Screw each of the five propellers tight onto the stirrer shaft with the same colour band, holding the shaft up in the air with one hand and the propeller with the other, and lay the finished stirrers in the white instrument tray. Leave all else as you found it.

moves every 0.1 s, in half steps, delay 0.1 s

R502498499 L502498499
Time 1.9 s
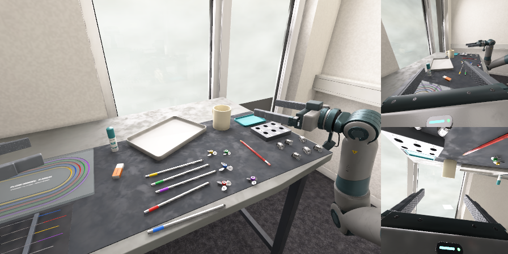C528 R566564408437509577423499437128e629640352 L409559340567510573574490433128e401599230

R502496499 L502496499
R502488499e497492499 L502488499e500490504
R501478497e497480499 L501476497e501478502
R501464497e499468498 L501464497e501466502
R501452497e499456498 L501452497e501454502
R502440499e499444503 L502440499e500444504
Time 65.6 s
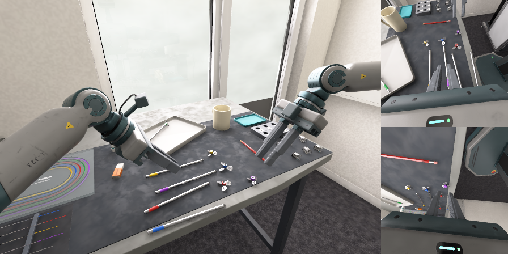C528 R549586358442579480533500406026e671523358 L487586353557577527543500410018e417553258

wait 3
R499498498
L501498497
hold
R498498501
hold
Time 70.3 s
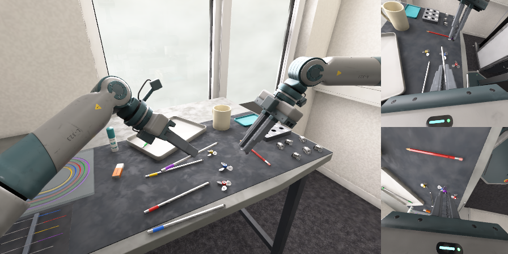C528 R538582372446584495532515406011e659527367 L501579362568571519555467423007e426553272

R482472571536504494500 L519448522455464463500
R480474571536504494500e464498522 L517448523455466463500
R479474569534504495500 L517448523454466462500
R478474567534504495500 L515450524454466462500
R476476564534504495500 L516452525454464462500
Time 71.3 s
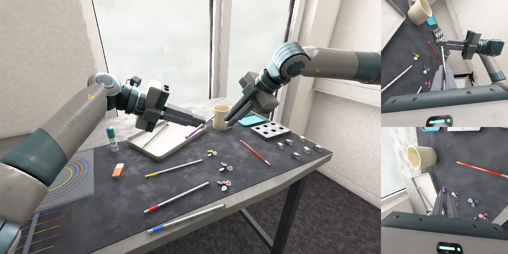C528 R530574399453580536530553421011e646528374 L507560372589541521544411491007e431554277

R473480542534504495500 L513464523454464462500
R472482536534504495500 L511466524454464462500
R469480531536504494500 L508466523454464462500
R467478527536504494500 L508468523455466463500
R462476519534504495500e441514517 L507472521457468464500
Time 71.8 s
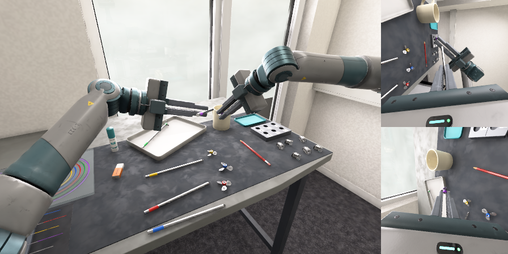C528 R524570408456572554531569434011e638531377 L510553377591526532517406528007e432558275

R461474508531504494500 L506474519462472468500
R463470491523502496500 L504480511474480478500
R467470477 L503488505486488487500
R478476478
R489486483
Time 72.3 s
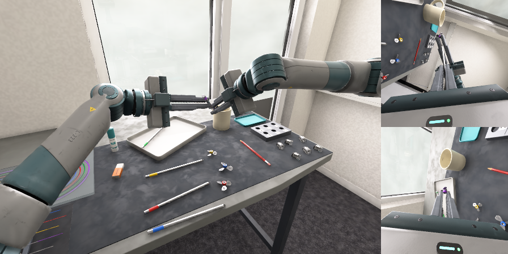C528 R517566409459562567532579447011e627533379 L511549381589518542493414551007e432560273

hold
hold
hold
R498494488
R496490480500502500500
R493486472
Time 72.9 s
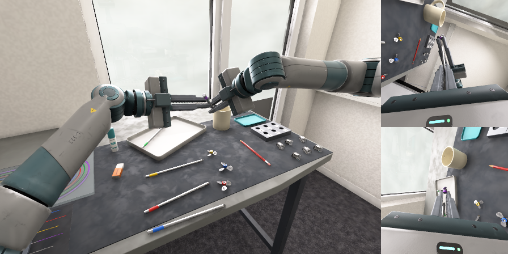C528 R516564407459561568532579448011e625533380 L511549381588518543492414551007e432560273

R493484470 L498496496
R493484472
R494484473
R495486478
R494488481
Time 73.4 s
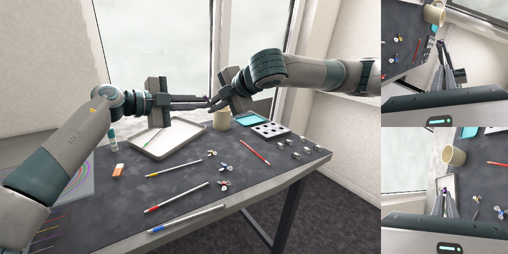C528 R515562402460561568531579447011e621533381 L511549381589518543492414551007e432560273

R496490484
R498492488
R499492489 L501498497
R499494494499498498500
R499496494499496494500 L499498498501502506500
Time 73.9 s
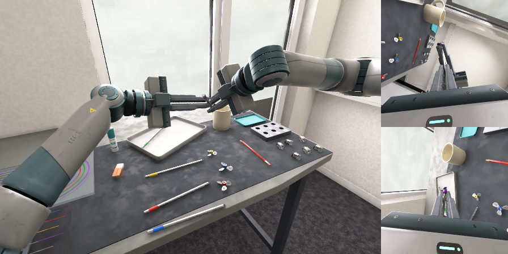C528 R514560400460561568531579447011e619533381 L511549381589517543492414551007e432560273

R499496494497492486500 L500498500502506512500
R500498491495486478500 L500498500504512520500
R501498493493482470500 L500498500507516528500
R501498493491478464500 L502498499508518535500
R500498491492476461500 L502498499509520536500
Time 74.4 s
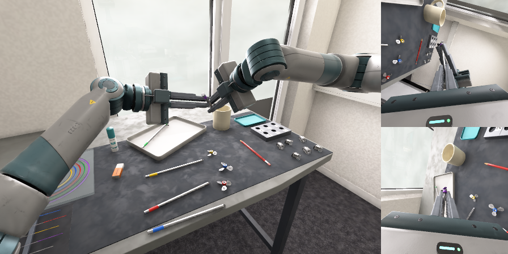C528 R514560400463567565542574448011e618530382 L511548381589524539502413550007e431556276

R500498491491476459500 L502496499509520536500
R500498491489476460500 L500498500509520536500
R501498493491480466500 L500496500508518532500
R501498493492482473500 L500498500507514526500
R501500497 L502498499504508516500
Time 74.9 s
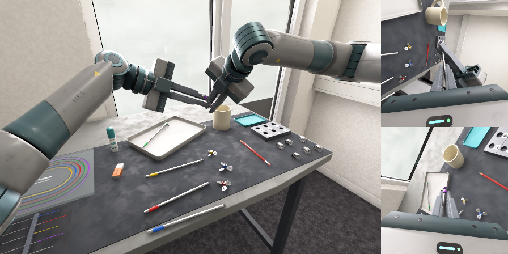C528 R514561399473579556567557452011e613523384 L511548381585543529529414543007e431543283

R503502501497494490500
L501498497
R501500502
hold
hold
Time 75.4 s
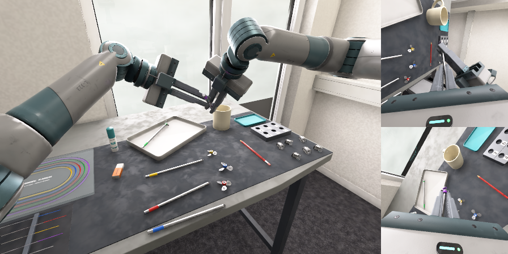C528 R515561399476582552573551454011e611521385 L511548382583549527536416540007e431540285

hold
R501496497
R501494493500500500540
R501494493500500500540
R499496494500500500540
R500496496502500499520
hold
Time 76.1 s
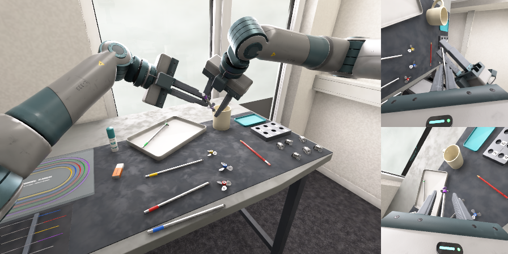C528 R515561399476582552573551454051e611521385 L511548382583549527536416540007e431540285

hold
R500496496498500501500
R500490491489492509500 L496500493503502501500
R499480487477484520500 L491502491504502503500
R502474487466474537500 L483504486513506507500
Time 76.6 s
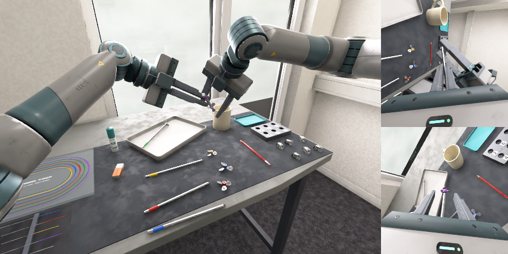C528 R514561399475582552573551454061e612520385 L511548382583549526536416540007e431540285

R502468487460468552500 L478506485520510512500
R505468493465466561500 L477506483529516516500
R507466496474470565500 L476508486536520519500
R509470500485472563500 L476508486539522522500
R509474500490474560500e613518444 L477506488542522522500
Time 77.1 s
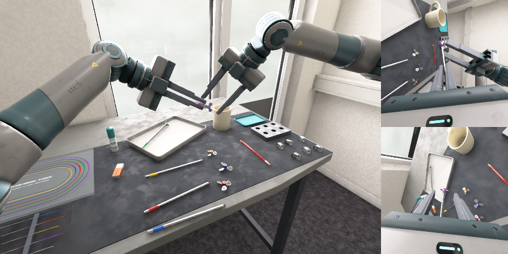C528 R515556397443578525565561455061e636523379 L507550379581552527546415525007e429540283

R508478498494472556500 L477506488542522522500
R506480499498470554500 L477506488542522522500
R506486499500468550500 L479506487542522522500
R504488500503466546500 L480506488542522522500
R501488502504464544500 L480506488542522522500
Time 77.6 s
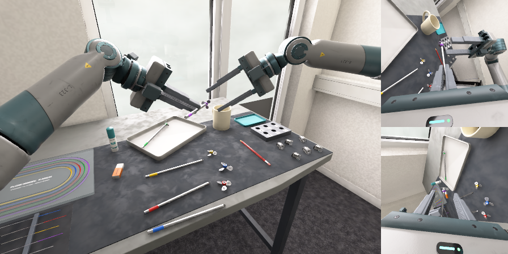C528 R516553397415553507547580463061e655527369 L503552377577556531560420494007e426541279

R497490499507462542500 L478506489542522522500
R493490495510458538500 L477504488542522522500
R491490491513456536500 L478504489542524522500
R488488486516454532500 L480504488542524522500
R486488483517452527500 L480506488542522522500
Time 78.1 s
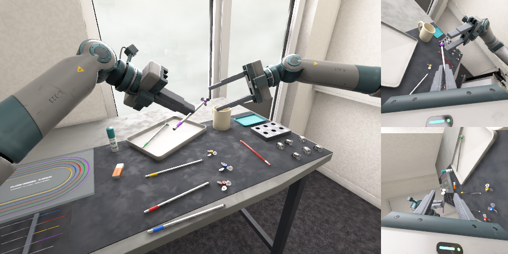C528 R516552397406529484532592477061e654539366 L499553376573558536568437463007e423542275

R480490477517446523500 L479506487541522521500
R474492473516440516500 L476506486539522522500
R466496468512432509500 L473504485536518519500
R461500467507428501500 L473504485529514516500
R460502465503434494500 L479504487519510510500
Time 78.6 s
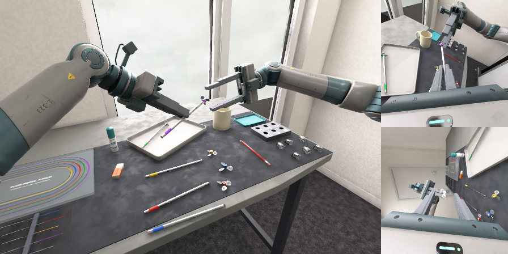C528 R512550394414518453523597496061e635550371 L495555374570559541569461438007e421544271

R463504466500448491500 L484504488
R477502474500468491500
R489500483
hold
R500498496
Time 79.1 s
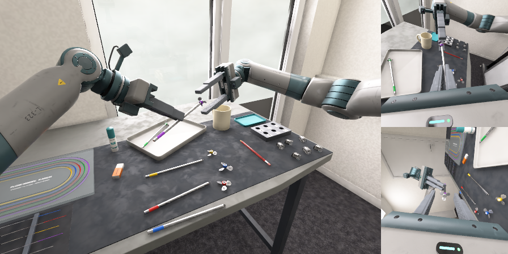C528 R506551389434521428526597505061e611547378 L491556372569558543567469433007e419545268

hold
hold
hold
R499500498496498497500
R499502498493498495464
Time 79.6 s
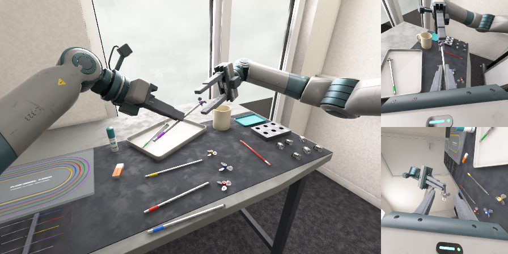C528 R506551388435522427526596505061e610547378 L491556372569558543567469433007e419545267

hold
hold
hold
R500496496494502494500
R498496496470510466500
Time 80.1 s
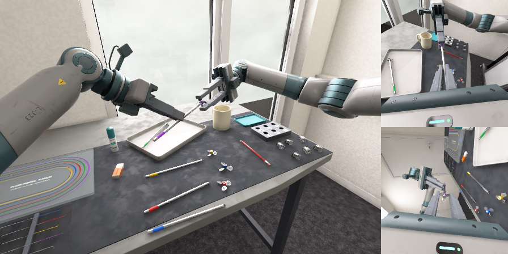C528 R506552389436521426528596502031e609547378 L491556372569558543567469433007e419545268

R498498496442518432500e501472511
R498498496418526406500
R498498496407530394500
R500498496402532389500
R501496497401532388500
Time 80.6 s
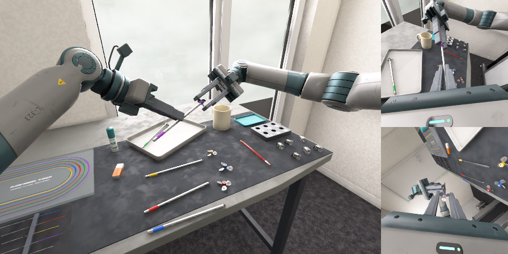C528 R506552389436520426567562460031e611543380 L491556372569558543567469433007e419545268

R501496497400532386500 L501496497
R498496496400532386500e502458512
R498498496400532386500
R498498496400532386500
R500498496402532385500
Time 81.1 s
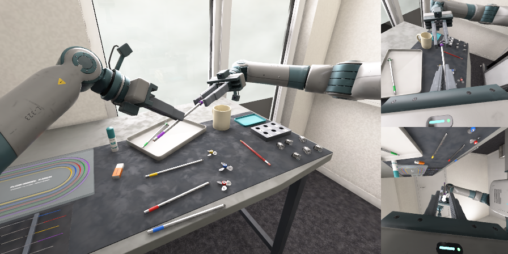C528 R506552389436520426566466433031e613536382 L491556372569558543567469433007e419545268

R500498496402532385500
R500498496402532385500
R500498496400532386500
R498498496401532388500e491458509
R498498496401532388500
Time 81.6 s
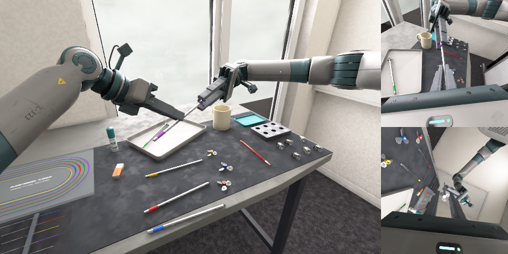C528 R506552389436521426499404474031e614528383 L491556372569559542567469433007e419545268

R498498496401532388500
R498498496400532386500
R500498496400532386500
R500498496400532386500
R500498496402532385500e482458505
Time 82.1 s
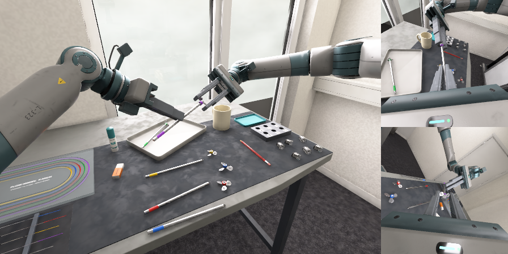C528 R506552389436521426433437540031e613520385 L491556372569559542567469433007e419545268

R500498496402532385500 L501498497502500499500e505508502
R498498496402532385500
R498498496402532385500e475458505
R498496496400532386500
R498496496400532386500
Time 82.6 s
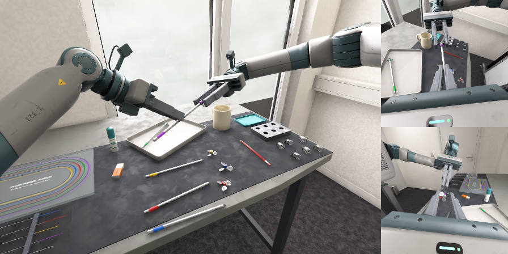C528 R506552389436521426434534567031e612513386 L491556372569558543567469433007e419546268

R500498496401532388500
R500498496401532388500
R500498496401532388500e467462502 Le502502504
R500498496406530392500
R500496496430522420500
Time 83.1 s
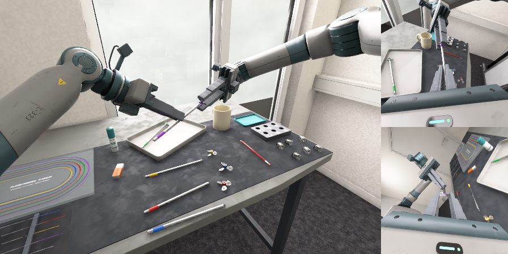C528 R506552389436521426500596527031e608505386 L491556372569558543567469433007e419546267

hold
hold
hold
R498498496497500499500
hold
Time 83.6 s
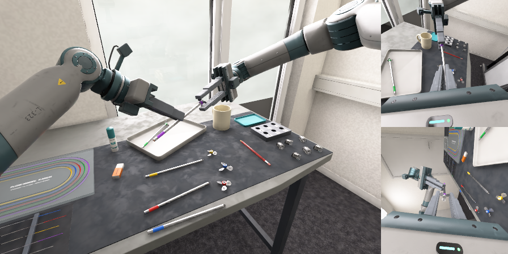C528 R506552388436521426529596503031e606500386 L491556372569558543567469433007e419546267

hold
R500496496500500500517
hold
hold
R501498497
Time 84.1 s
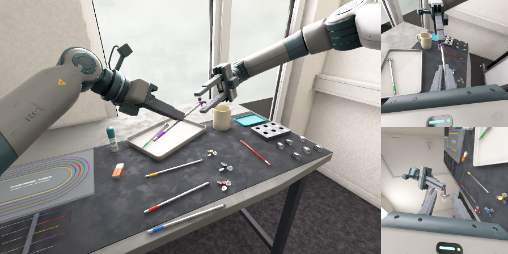C528 R505552388436521426529596503048e606500386 L492556372569558543567470433007e419546267

R501498497504498507500
R501498497528490535500
R501498497558480568500
R501498497582474594500
R501498497593470606500
R501498497598468611500e511542499
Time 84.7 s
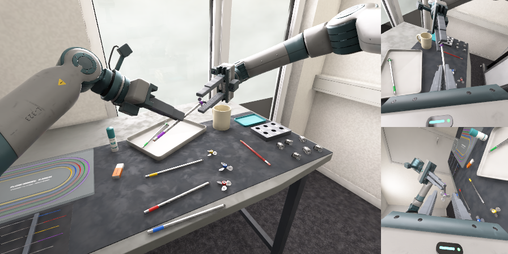C528 R506552388437520425500596526048e607504386 L491556372569558543567470433007e419546267

R501498497599468612500
R498498496600468614500
R498496496600468614500e505538497
R501496497600468614500
R501496497600468614500
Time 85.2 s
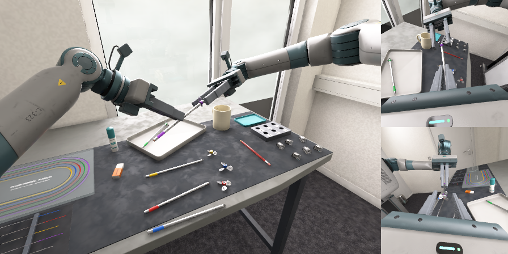C528 R505552388437521425434535566048e611512386 L491556372569558543567470433007e419546268

R501498497600468614500
R499498498600468614500
R499498498600468614500e499538498
R500498496600468614500
R500498496600466614500
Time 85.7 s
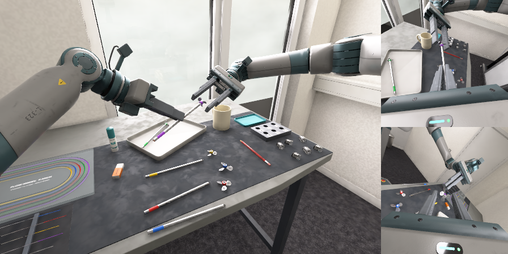C528 R506552389436522426432439540048e613519385 L491556372569558543567470433007e419545267

R500496496600466614500
R501496497599466612500
R499496498597468613500
R498496496598468615500e491542491
R500498496598468615500
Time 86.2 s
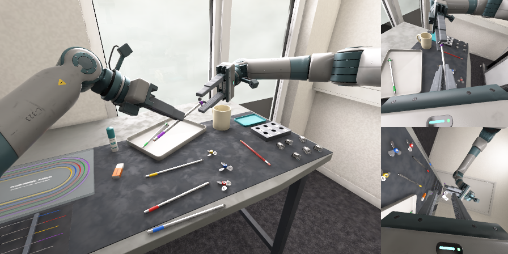C528 R506552389436522426498404473048e614527384 L492556372569558543567470433007e419546268

R500498496600466614500
R500498496600468614500
R499498498600468614500
R501498497600468614500e483538494
R501496497599466612500
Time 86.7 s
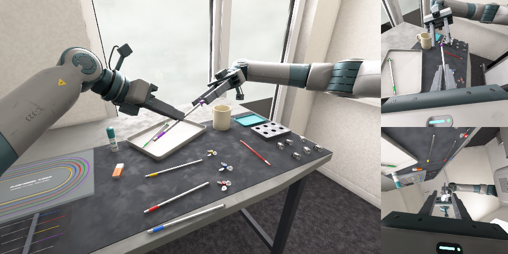C528 R505552388436521426565465433048e613535382 L491556372569558543567470433007e419546268

R500496496599466612500
R500498496599466612500
R498498496600466614500
R501498497600468614500e477532492
R500496496594468608500
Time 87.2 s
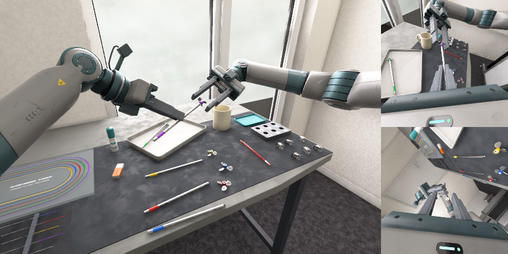C528 R506552389436521426568561459048e611542380 L491556372569558543567470433007e419546268

R501498497570478580500
R500498496540486547500
hold
hold
hold
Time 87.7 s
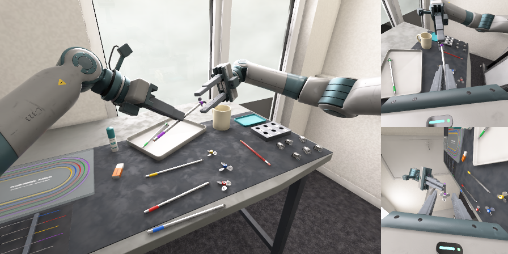C528 R506552388436521426529596501048e609547378 L491556372569558543567470433007e419546268

hold
R501496497500500500477
hold
hold
hold
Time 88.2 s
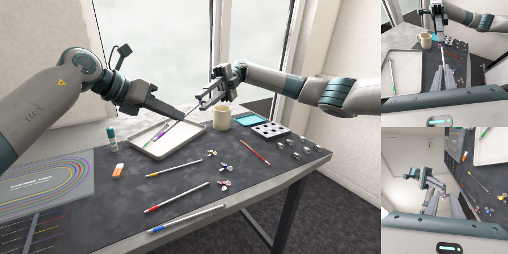C528 R506552388436520426528596502031e609547378 L491556372569558543567470433007e419546268

R501496497496502493500
R500496496472510465500
R500498496442518432500
R498498496418526406500
R498498496407530394500
R499498498404532388500e505462513
